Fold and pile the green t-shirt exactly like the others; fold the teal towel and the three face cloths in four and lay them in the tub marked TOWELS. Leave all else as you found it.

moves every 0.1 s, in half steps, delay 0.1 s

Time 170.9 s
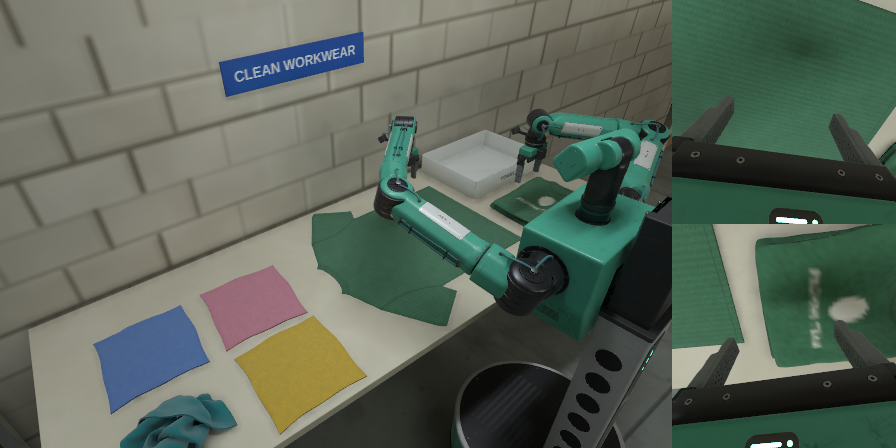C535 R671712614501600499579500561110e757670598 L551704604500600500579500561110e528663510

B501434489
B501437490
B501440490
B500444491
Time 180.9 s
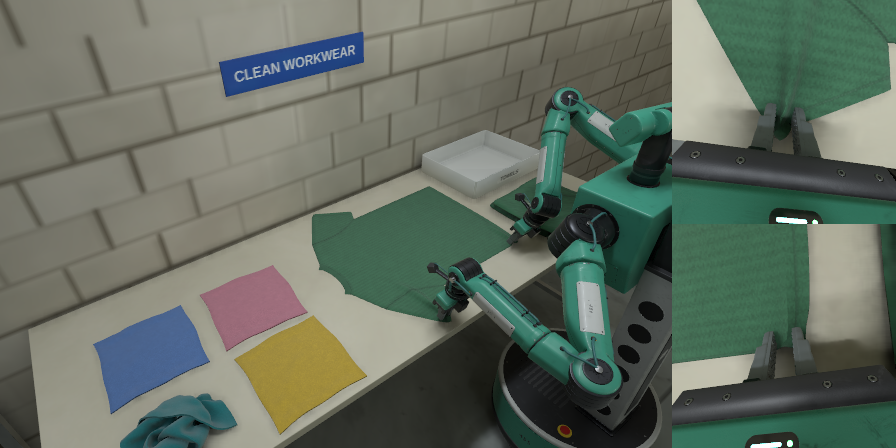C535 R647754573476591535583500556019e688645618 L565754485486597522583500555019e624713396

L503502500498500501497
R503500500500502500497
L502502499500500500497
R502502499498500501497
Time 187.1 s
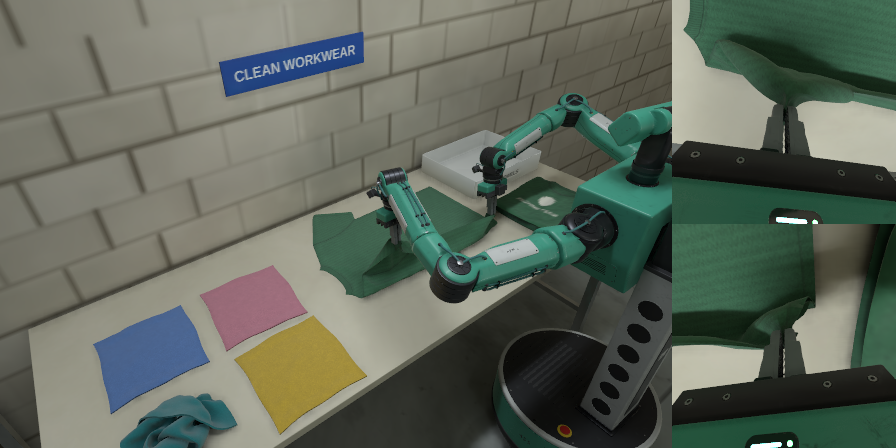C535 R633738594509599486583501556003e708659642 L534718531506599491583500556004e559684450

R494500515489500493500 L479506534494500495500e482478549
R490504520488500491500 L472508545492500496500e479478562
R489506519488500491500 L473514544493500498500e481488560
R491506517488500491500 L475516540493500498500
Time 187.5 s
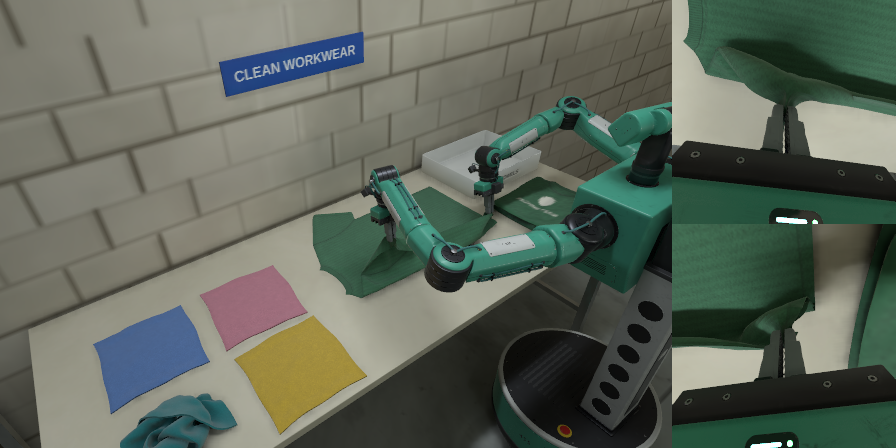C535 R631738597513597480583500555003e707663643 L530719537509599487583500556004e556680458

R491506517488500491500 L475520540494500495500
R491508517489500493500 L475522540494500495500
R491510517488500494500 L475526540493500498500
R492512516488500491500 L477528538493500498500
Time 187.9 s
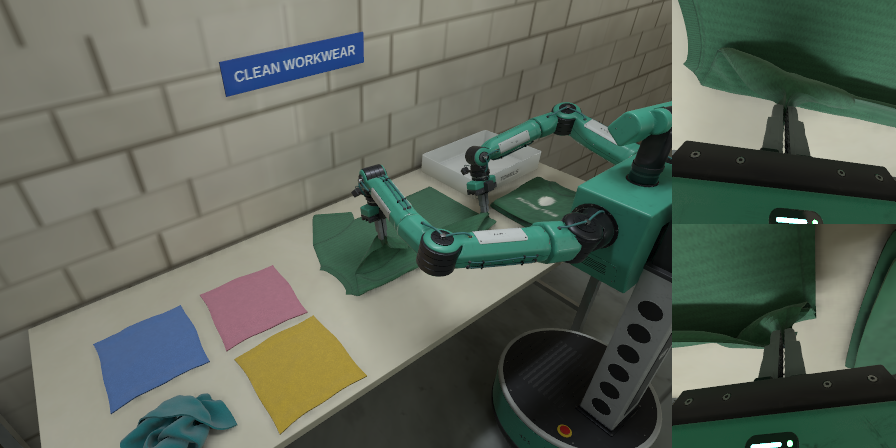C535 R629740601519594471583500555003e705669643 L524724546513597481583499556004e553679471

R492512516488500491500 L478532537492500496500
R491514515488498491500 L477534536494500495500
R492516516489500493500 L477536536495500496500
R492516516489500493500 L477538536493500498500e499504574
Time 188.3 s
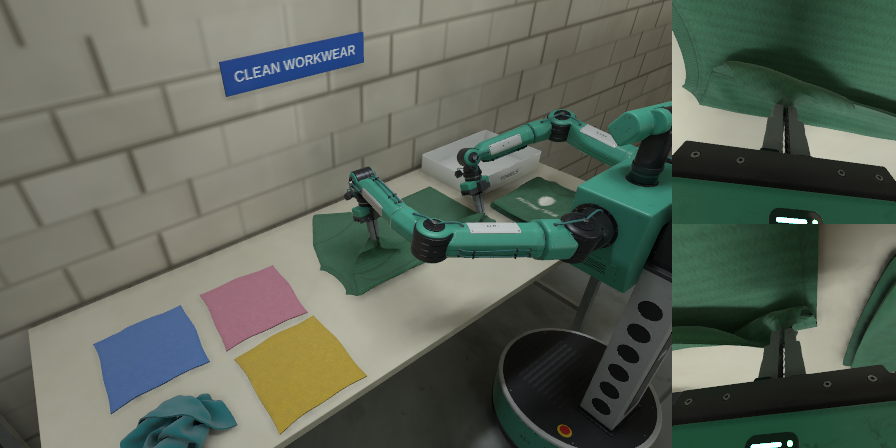C535 R626743604525589463583500556003e702675642 L518731555517596476583499556004e551680484

R494516515488500491500 L479540534492500496500
R494518515488500491500 L480540533492500496500
R493518513488500491500 L480544533493500498500
R493518513488500494500 L480544533493500498500
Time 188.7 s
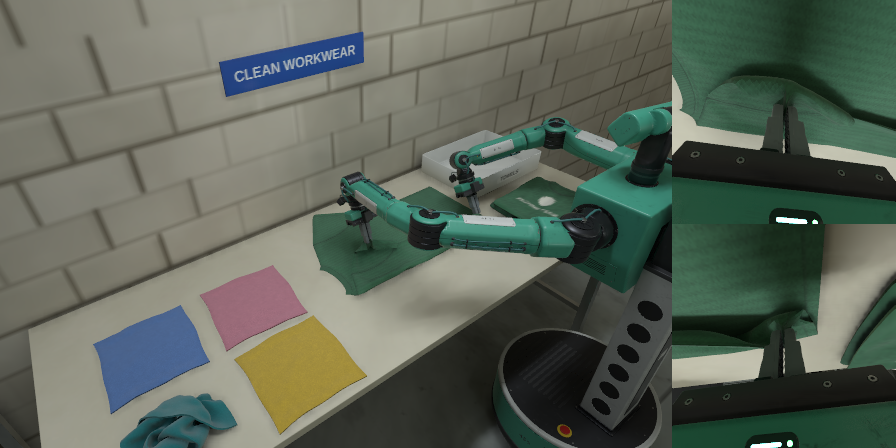C535 R624747608530584455583500555003e698682641 L513741562521593470583499556004e551682499

R494518512489500493500 L484540528495500496500
R499510508494500495500e482516486 L492524516496500498500
hold
L503496498
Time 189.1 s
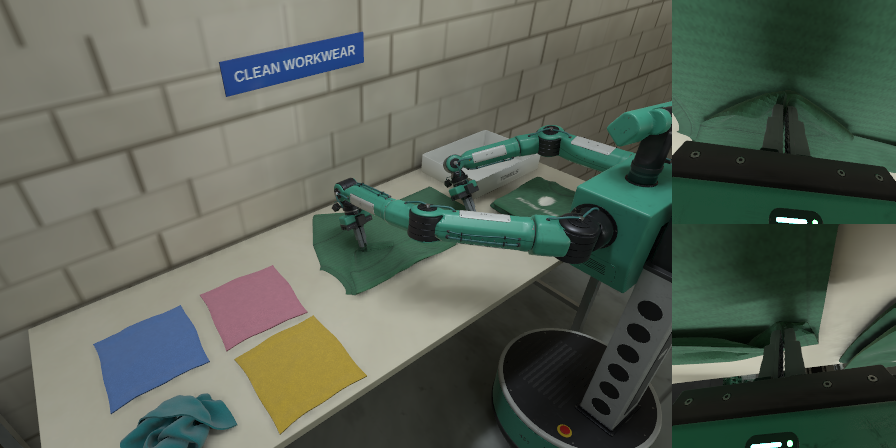C535 R622751611534579448583500555003e694688638 L509749569523591466583500556004e554687513

hold
hold
hold
L503498500
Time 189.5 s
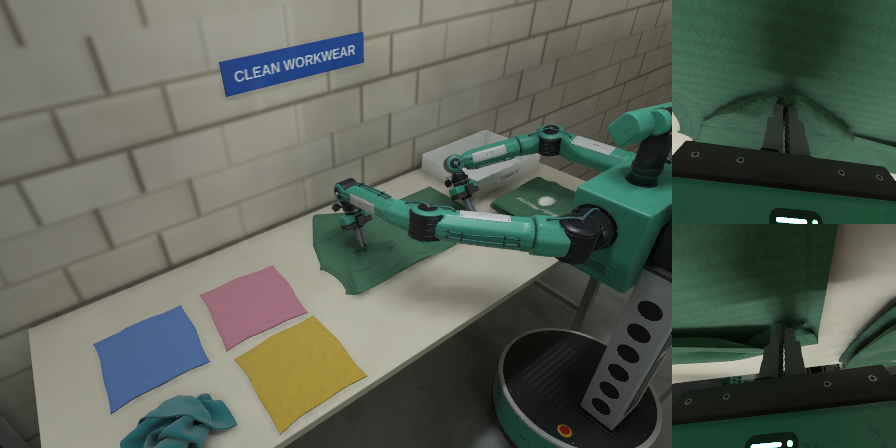C535 R622750610534579449583500555003e694687638 L509749568523591466583500556004e554687513

hold
hold
hold
R507490492501500502500 L511480489
R512482486 L518464478
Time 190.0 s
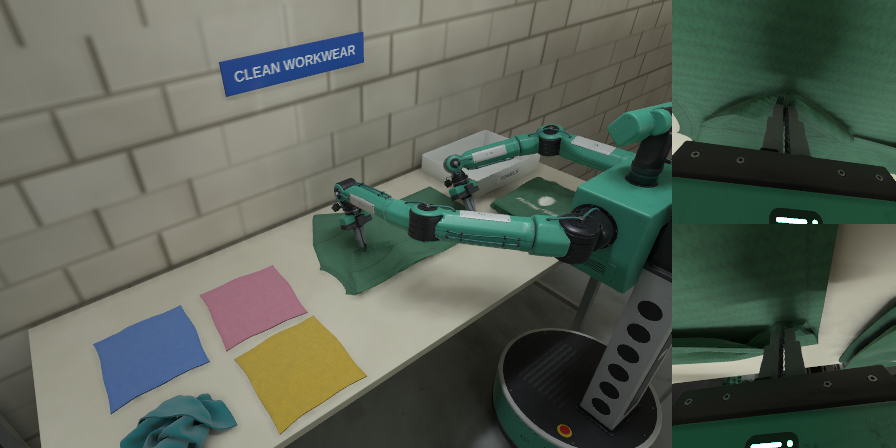C535 R622750610534579449583500555003e694687638 L509749569523591466583500556004e554688513

R515474481502500503500 L524450469
R517470479 L526446465
R518468478504500502500 L529442462e497474447
R520472474504500502500 L533440457500500500500e497472444
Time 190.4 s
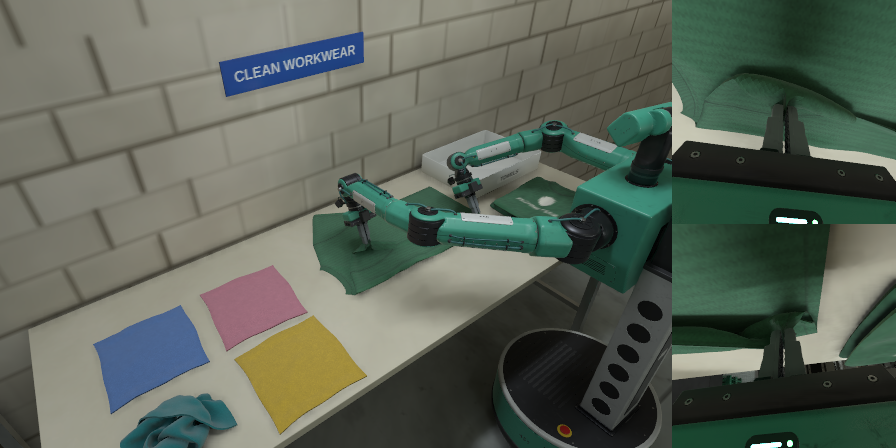C535 R625746607533580450583500555003e697683640 L513740563522592467583500556004e552683502

R522474470505500504500 L536440449
R524476466505500504500 L540440444503500500500e500476432
R524480466506500505500 L541444443e506472427
R524486466506500505500 L543452441504500502500e506486429
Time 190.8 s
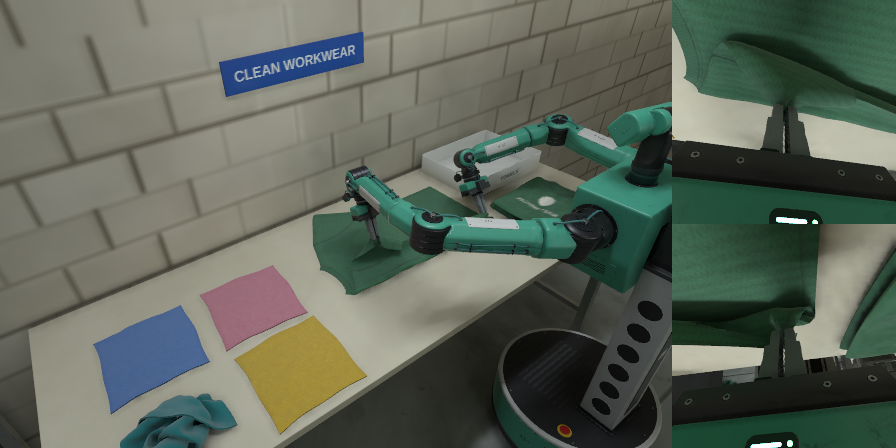C535 R629741601531583453583500555003e701678642 L520728552521592468583500555004e551677487

R525492468506500505500 L545462440504500502500e510498424
R524494466506500505500 L542470440504500502500
R523498467505500504500 L541478443504500502500
R521500471505500504500 L538486448505500504500
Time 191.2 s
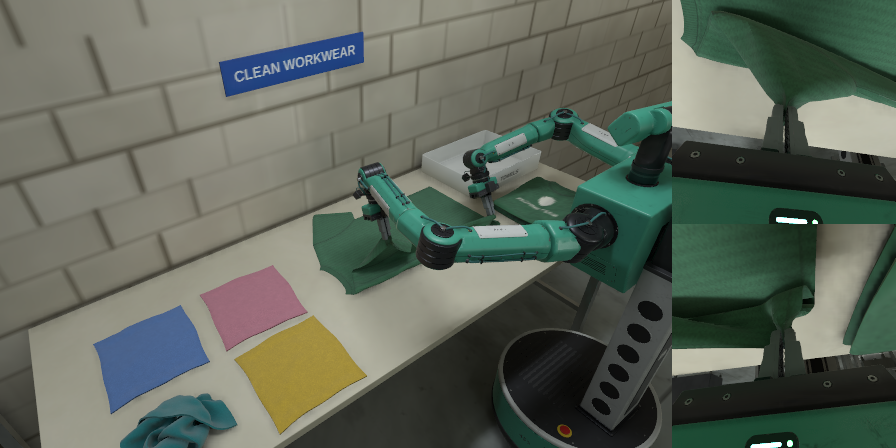C535 R634739593528586458583500555003e705673644 L528720539519594471583500555004e554676469

R518502478e506490501 L533490454505500504500
R517500482502500503500e502488499 L529492462504500502500
R511500489 L518494478
L506498495
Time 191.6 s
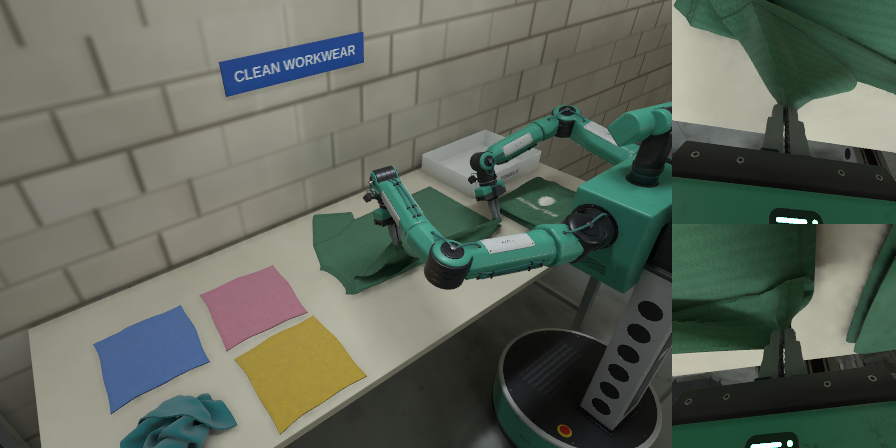C535 R637740588526588460583500555003e706671644 L535718529517595474583500555004e557679456

R500500503499500498500 L496500508496500498500
R498498507495500496500 L489502516494500495500e492480532
R498498507494500495500 L486504521491500495500e491474540
R497500510494500495500 L486502524492500496500e488476550
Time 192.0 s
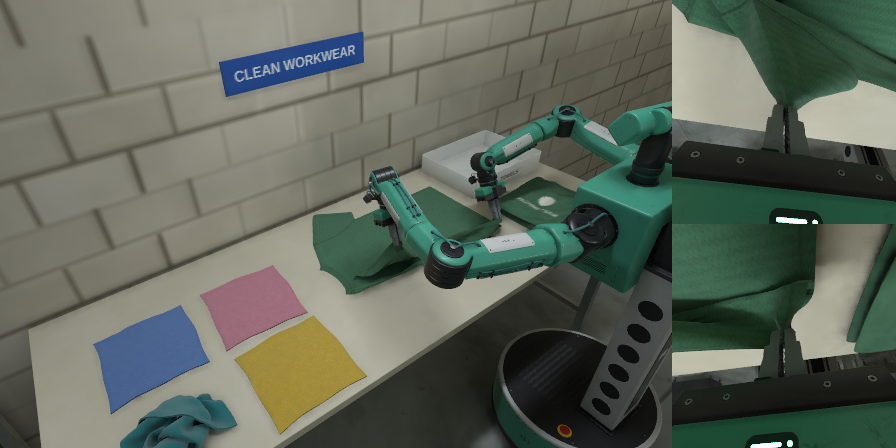C535 R637740588527587459583500555003e706671644 L534719530519594472583500555004e556678458

R497500510492498496500 L482506526491500495500e489480551
R496498511491500495500 L479508529491500495500e488480563
R495500514491500495500 L479514534489500493500e490484566
R495502514491500495500 L477518536491500495500
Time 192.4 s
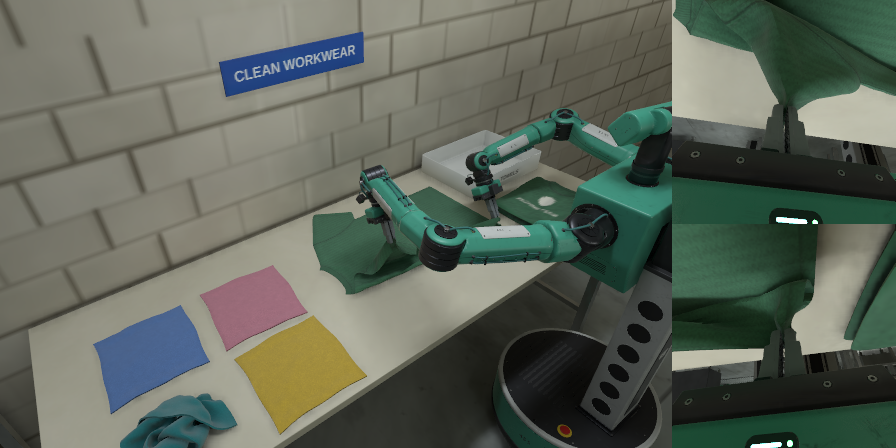C535 R636740590531583454583500556003e705675644 L530720536523591465583500555004e554673469

R494502515491500495500 L475526537491500495500
R494504515491500495500 L474532535492500496500
R493508518491500495500 L474536535493500498500
R495512519492500493500 L474538535496500498500
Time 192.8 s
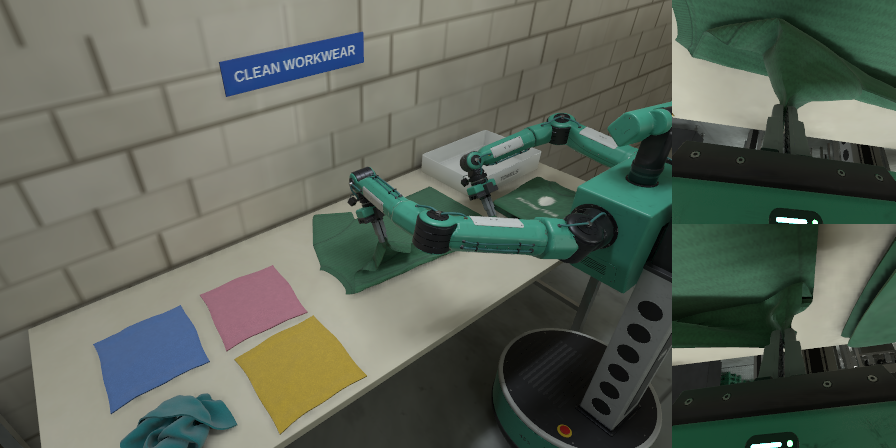C535 R634741594534578448583501555003e704679644 L524726544528587459583500555004e552673484

R492514519494500495500 L476542534497500500500
R493516518494500495500 L479544532497500500500
R493518518495500496500 L481542528497500500500e503518563
R495520516496500498500 L484542525e504516560
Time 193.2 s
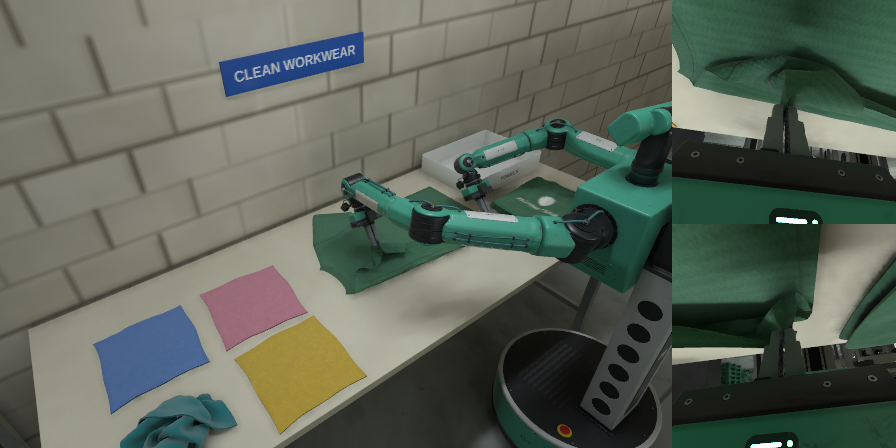C535 R632744598537574444583500555003e701684643 L519736552530585456583500556004e552676497

R497520515496498498500 L486538521e503522553
R497518512 L486536518500500500500
R497518510499500498500 L488532514
R499514508 L493526513
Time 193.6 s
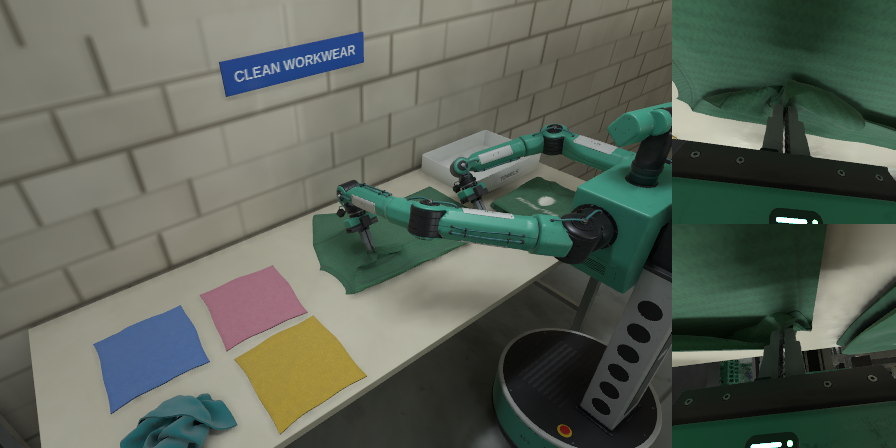C535 R630748601539571442583500556003e699689642 L515745557530584455583500556004e553680507

R501508504 L498514507498500501500
R503500500500500500500
hold
hold
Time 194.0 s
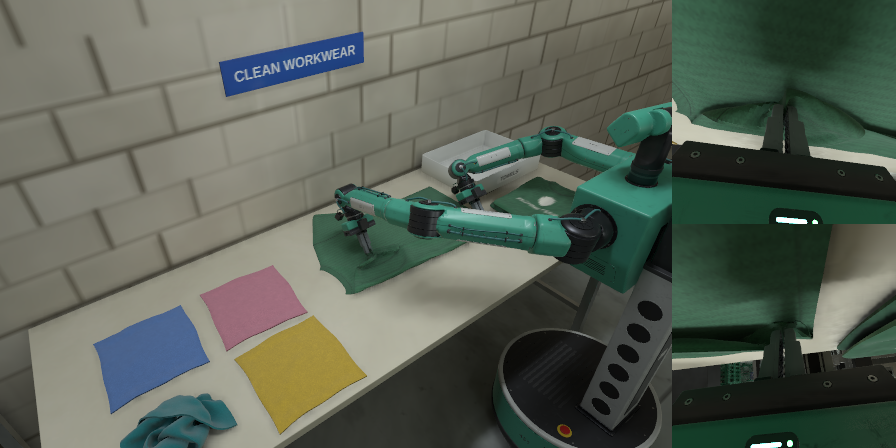C535 R630750603539571441583500555003e699690641 L513749559530584455583500556004e553683511

R503500500
hold
hold
hold
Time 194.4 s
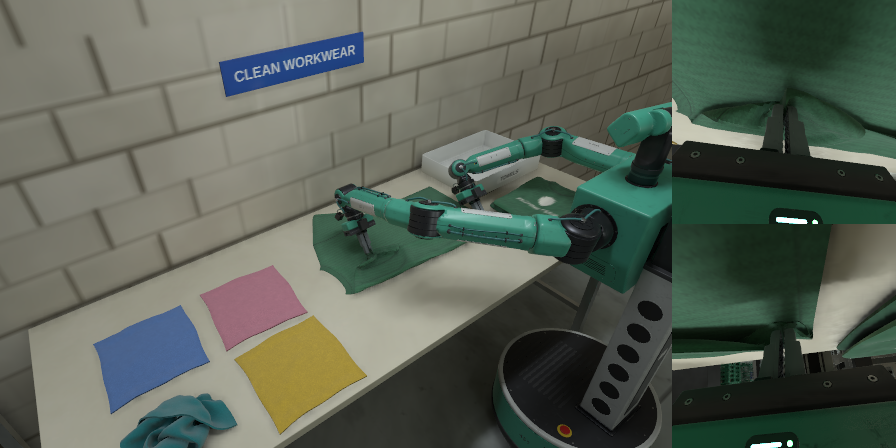C535 R630750603539571441583500555003e699690641 L513749559530584455583500556004e553683511

hold
R505490494502500503500 L510484487504500502500
R509482488506500505500 L518472474506500505500
R511476484509500505500e505472504 L525462463511500507500
R511476484511500507500e505470504 L529458462511500507500
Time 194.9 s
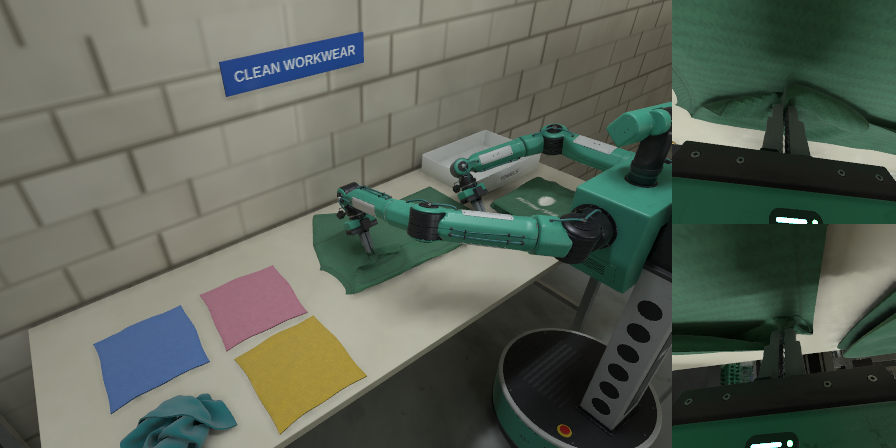C535 R630748601538573444583500555003e700688642 L515745555528586458583500555004e552681504

R511478484512500509500e508468504 L531456461512500509500
R512478483512500509500 L533454457512500509500
R512478483513500510500 L534450453513500507500
R512478480516500511500 L536448449515498509500
